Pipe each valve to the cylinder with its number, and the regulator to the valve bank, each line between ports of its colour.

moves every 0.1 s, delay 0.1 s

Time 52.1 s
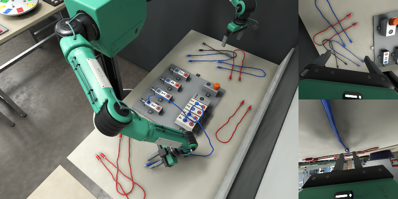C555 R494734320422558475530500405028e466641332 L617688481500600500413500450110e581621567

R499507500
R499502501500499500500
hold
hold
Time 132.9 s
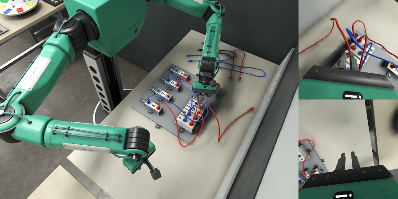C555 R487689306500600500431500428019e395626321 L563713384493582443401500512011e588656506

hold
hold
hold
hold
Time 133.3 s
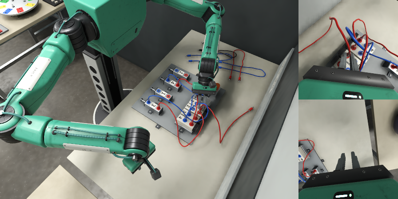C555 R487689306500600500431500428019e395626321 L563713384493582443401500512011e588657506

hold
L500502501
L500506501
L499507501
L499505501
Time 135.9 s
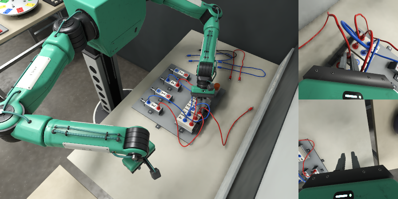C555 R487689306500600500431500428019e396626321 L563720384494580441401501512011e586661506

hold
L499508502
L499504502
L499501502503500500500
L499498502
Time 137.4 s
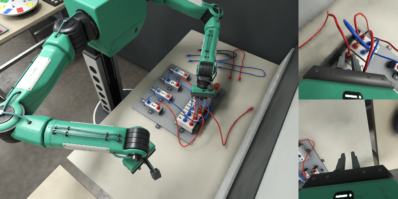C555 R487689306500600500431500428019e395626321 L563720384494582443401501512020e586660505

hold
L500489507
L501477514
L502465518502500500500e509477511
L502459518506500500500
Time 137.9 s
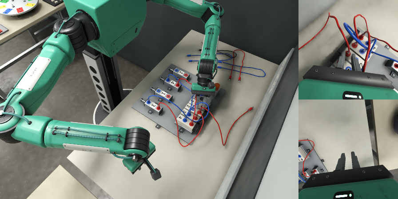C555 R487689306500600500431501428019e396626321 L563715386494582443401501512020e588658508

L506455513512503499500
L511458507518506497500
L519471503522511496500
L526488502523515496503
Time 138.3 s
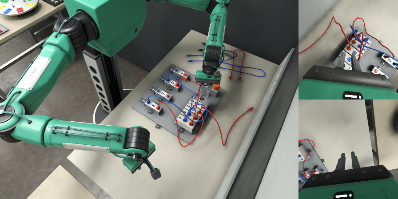C555 R487688306500600500431500428019e395626321 L565700392494588454401501514020e591643506

L533497503522517494500
L536499504521518493504
L538498504520518491500
L539498503519518490504
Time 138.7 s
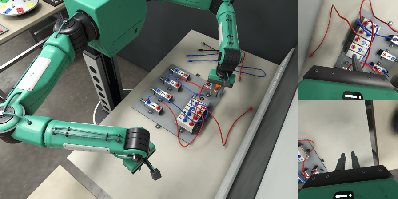C555 R487689306500600500431500428019e396626321 L579695392496599490408500539025e589634491

L541498502519518488500e486483460
L542498501518518487500
L542498501517518485500
L541502502516518484504
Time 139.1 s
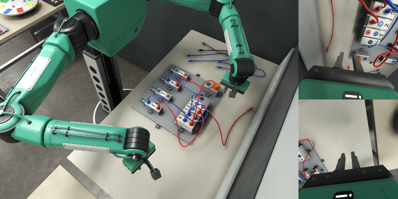C555 R487689306500600500431500428019e395625321 L597694392513598517422500563029e584627476

L539508501515518483500
L536517500514518482500
L531530500512518481500
L527540500511518480500
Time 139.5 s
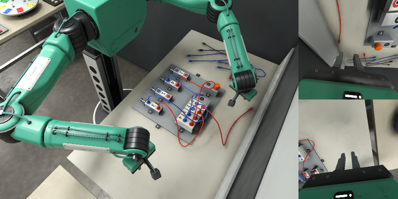C555 R487689306500600500431500428019e395625321 L613698392542585531441499581033e578627465

L523546500509517481500e485527482
L519544500508516482500
L515536500505514485500
L509526500503510489500
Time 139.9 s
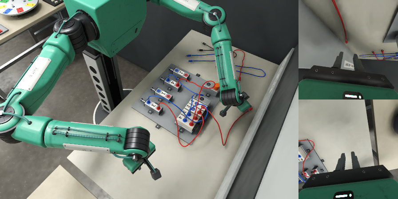C555 R487689306500600500431500428019e395626321 L623714391567568530459499591033e573637458

L504513500501505494500
L500505501
hold
hold
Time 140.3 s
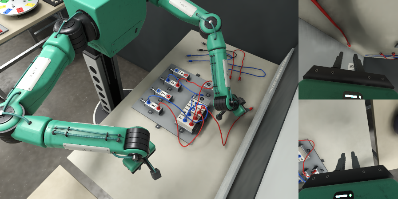C555 R487689306500600500431500428019e395626321 L626723391578557525470500595033e570643457

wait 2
L500499502
hold
L500500502
hold
L500499502
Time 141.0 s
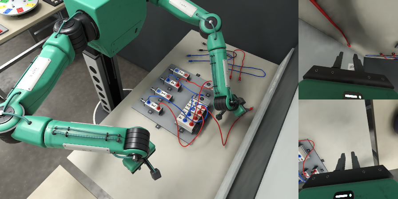C555 R487689306500600500431500428019e395626321 L626723391578557524470500595033e571643457

hold
L504501503
L512506506e498514502
L520511509e497520504
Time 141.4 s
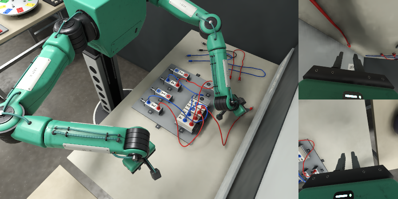C555 R487689306500600500431500428019e395626321 L628724391578557524470500595033e571643457

L526514511
L525516510500501500500
L519517508
L511516506
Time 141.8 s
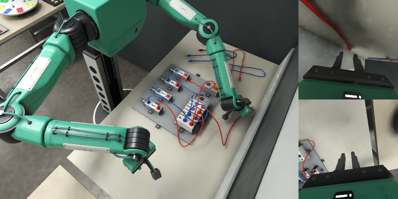C555 R487689306500600500431500428019e395626321 L638731395578558524471500596033e569651458

L504515504
L500510502
hold
hold
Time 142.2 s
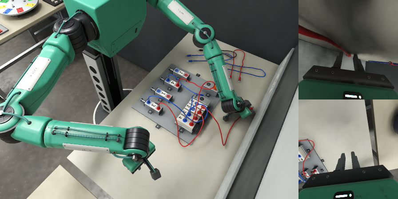C555 R487689306500600500431500428019e395626321 L641736395578557524471500596033e566657457

hold
L499501502500500500467
hold
hold
hold
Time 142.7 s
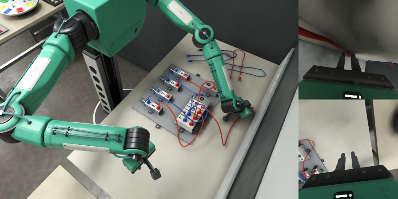C555 R487689306500600500431500428019e396626321 L640736395579557524471500596012e565657457

hold
hold
hold
hold
L499490503500500501500
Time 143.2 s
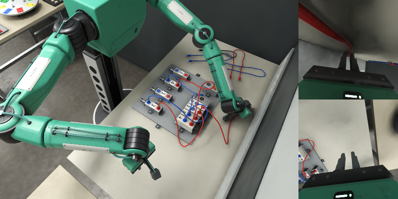C555 R487689306500600500431500428019e396626321 L640736395579557524471500596012e565657457

L497477504499499503500
L491462509497496507500
L481456515495493512500e530459525
L475451519494490515500e527455530
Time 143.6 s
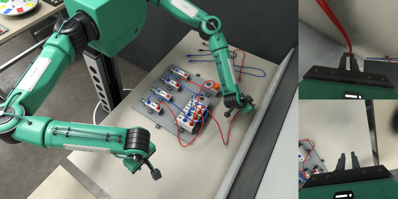C555 R488689306500600500431500428019e396626321 L638725397574563525467500595012e573649462

L472453521493489517500
L468456523491488519500
L463462526490487520500
L457473530489487520500
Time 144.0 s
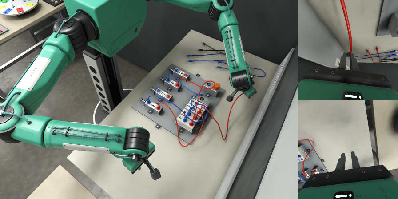C555 R487689306500600500431501428019e395626321 L625706406551582526453501588012e585632478

L452485534488487520500e515493550
L449495536486486519500
L449499535486486519500
L448502536485486518500
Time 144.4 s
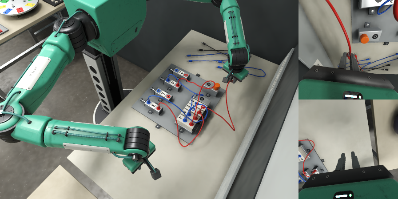C555 R487689306500600500431501428019e395625321 L605701420523596516437502577012e592628500

L448502535484487517500e502511561
L449501534483487516500
L448500534482487516500
L449500533482487515500
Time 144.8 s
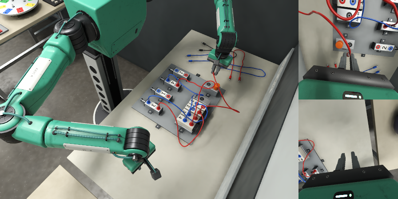C555 R487689306500600500431501428019e395627321 L587701433500600498425502566012e593632526

L450504533481487514500
L452510531479486514500e475512568
L456516529479487512500e471510564
L463524525482489510500e473508551
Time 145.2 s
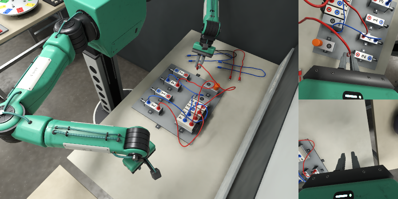C555 R487688306500600500431500428019e395626321 L564704448482592465412501547012e586638556

L472529519486491507500
L484528510491495504500
L493524504
L498514501
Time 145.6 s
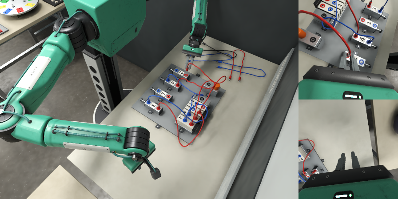C555 R487688306500600500431500428019e396626321 L554716454479582447407501538012e577642572

L500504501500499500500
L499500501
L499499501500500500500
hold
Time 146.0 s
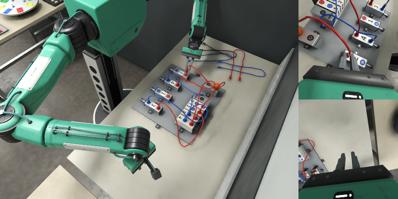C555 R487689306500600500431500428019e396626321 L554718454479582447407500537012e576643572

hold
hold
hold
L499499500
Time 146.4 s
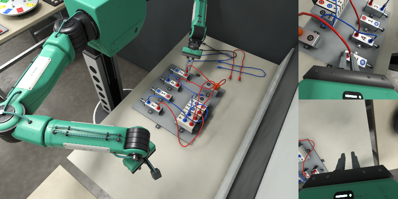C555 R487689306500600500431500428019e396626321 L554718454479582447407500537012e576643571

hold
L499499500
hold
hold
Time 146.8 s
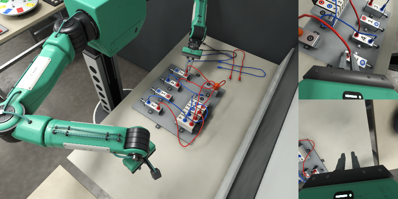C555 R487689306500600500431500428019e396626321 L554718454479582447407500537012e577643571

hold
L499503500
L499506500
L499506501
L500505501
L500504501
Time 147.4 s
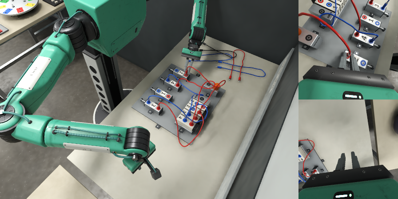C555 R487689306500600500431500428019e396626321 L554720454479582447407500537012e577644571

L499503501
L499502501
L499502501
hold
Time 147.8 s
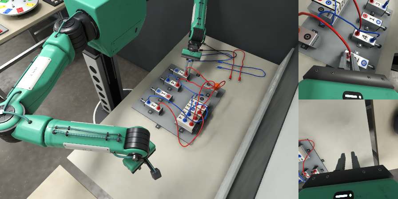C555 R487689306500600500431500428019e396626321 L554721454479582447407500537012e577645570

hold
hold
L499504500
L499508500
L499510500
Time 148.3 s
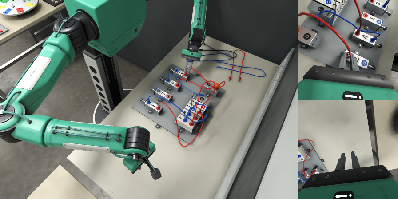C555 R487689306500600500431500428019e396626321 L554722454479582447407500537012e577645570

L499511500
L499513500503500499500
L499513500505500498500
L499514501500500500500
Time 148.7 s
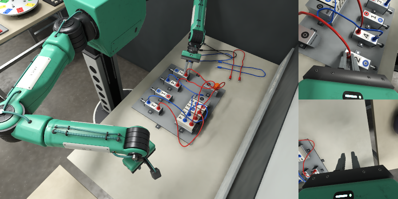C555 R487688306500600500431500428019e396626321 L554725454480582447407501537012e577646569

L499514501495500503500
L499513501499500502500
L499512502505500499500
L499512501506500498500
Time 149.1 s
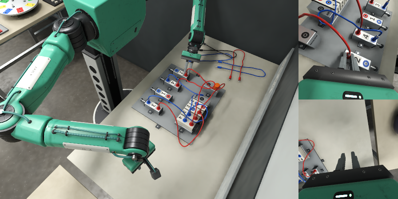C555 R487689306500600500431500428019e396626321 L554725454478579443407501537012e576646571

hold
hold
L499508501
L499504501
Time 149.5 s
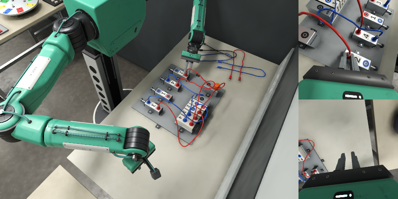C555 R487689306500600500431500428019e396626321 L554725454479580445407501537011e576646570

L499501501
L499498501
hold
hold
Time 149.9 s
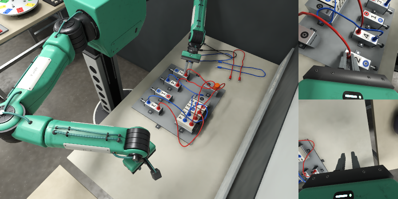C555 R487689306500600500431500428019e396626321 L554725454479582446407500537011e577647570

L499498501500500500510
L499498501500500500508
hold
hold
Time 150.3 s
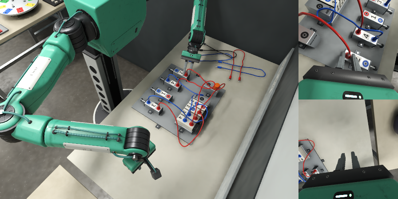C555 R487688306500600500431500428019e396626321 L554725454479582447407500537019e577646570

hold
hold
L502489507
L504477513501500499500
L505467516506500497500
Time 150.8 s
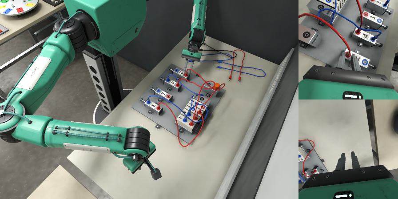C555 R487689306500600500431500428019e396626321 L555723455479582447407500537019e576645571

L505462515511500496500e502480501
L503463509518500494500e513485484
L502467504524500491500
L503469501527498490500
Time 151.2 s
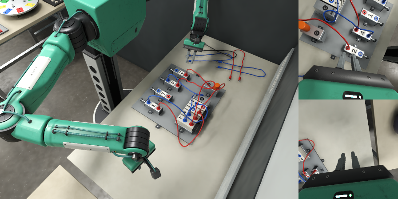C555 R487688306500600500431500428019e396626321 L557707461486592465407500537019e577638572

L505471502527494491500
L510476503524487493500
L514483503520481495500
L518492504515477497500
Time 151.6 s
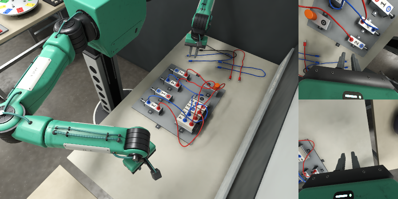C555 R487689306500600500431500428019e396626321 L561696461500600499403500524019e587634553

L520497504511474499500e505496483
L522501505509473500500e503496490
L523503505508473501503
L524505505508473502500
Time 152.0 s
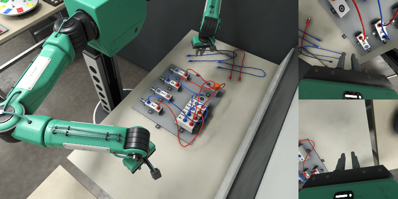C555 R487689306500600500431500428019e396626321 L570695463498599516401500485019e590632545

L525506504508473502500
L526508505508472503500
L526509505507473504500
L526510505507473505500
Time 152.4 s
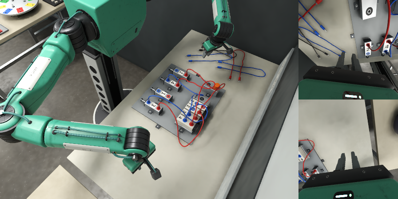C555 R487689306500600500431500428019e396626321 L581698464485596524415500447022e590634544

L526510504506473505504
L526510503505473505500e501503495
L526509503505473506500
L526508503504473507500
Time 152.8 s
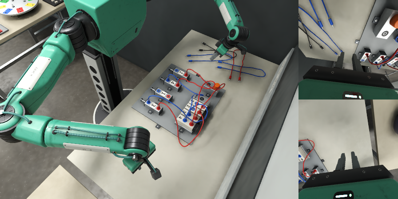C555 R487688306500600500431500428019e396626321 L592703465467592523443500418026e590636543

L526509503503473507503
L527510502502473507500
L527510501502473507500
L526509501501473508500
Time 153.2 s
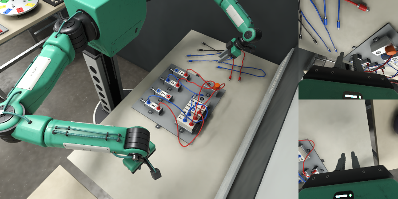C555 R487688306500600500431500428019e395626321 L604707465450586510481500402029e590639542

L526508500500473508503
L527509500499473507500e500508495
L528509499498473507500
L528509500497473507500
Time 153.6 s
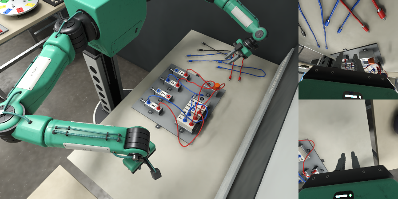C555 R487689306500600500431500428019e395626321 L616711465440579487521501402032e589643540

L527510500496473507500
L527511500496472507500
L527511501495472506500
L528511501494472505500
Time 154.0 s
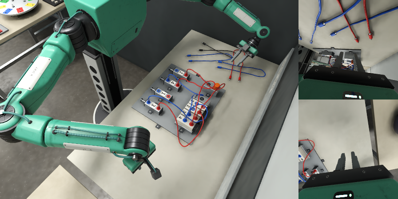C555 R487688306500600500431500428019e395626321 L628716464442570459559501419032e588649541

L527511502494473505500e496512503
L526512502494474505500e495511503
L524511502494476504500
L519509502495480502500
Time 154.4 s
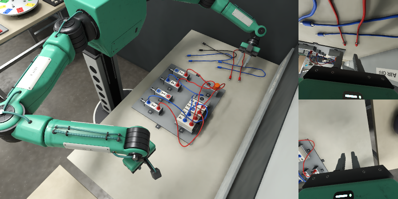C555 R487688306500600500431500428019e395626321 L640721465458562433585501448032e586654543

L513506501496486501500
L506502501498493500500
hold
hold
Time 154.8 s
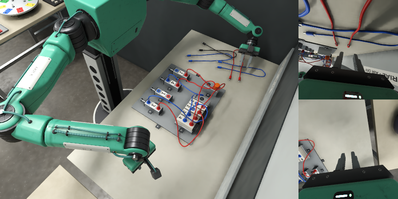C555 R487688306500600500431500428019e395626321 L645723465469558424593501463032e584657546

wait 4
L498499500
hold
hold
hold
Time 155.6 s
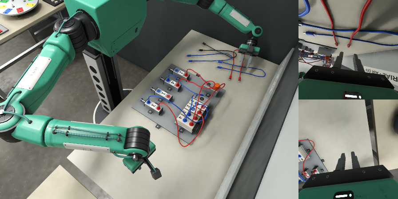C555 R487688306500600500431500428019e396626321 L645723465470558424593500463032e584657546

L496503492
L492508483500500500497
L489512476
L489514474
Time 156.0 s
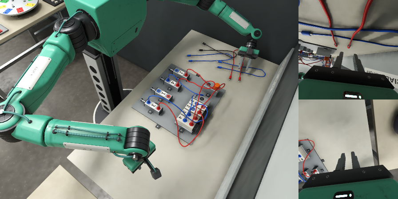C555 R487688306500600500431500428019e395626321 L643726460470558424593500463032e584658545

L490516477
L492517483
L496515492
L498512498
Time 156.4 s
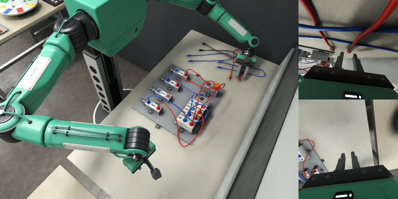C555 R487689306500600500431500428019e396626321 L640733451469558424593501463029e584663539

L499507501
hold
hold
hold
L499501500500500500470
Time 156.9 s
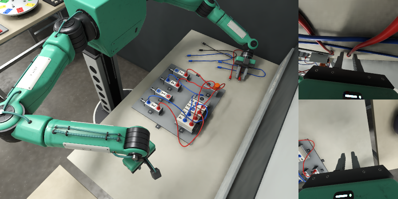C555 R487688306500600500431500428019e396626321 L640736451470558424593500463029e583665537

hold
L497501501
hold
hold
